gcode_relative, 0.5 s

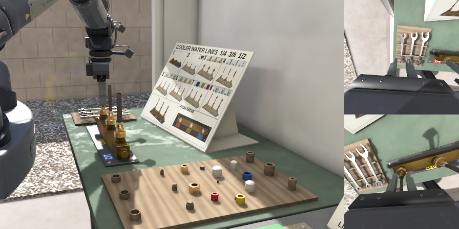R 381 275 883, 0 0 -100, -18 -98 0, 23. L 409 492 950, 0 0 -100, 0 -100 0, 24. Base. Camera 195 -843 1131, 34 91 -26, 94 -35 1

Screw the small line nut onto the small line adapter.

T1 G91 G1 X-0.1 Y0.8 Z-0.3 A0.0 B0.1 C58.0 S23.5
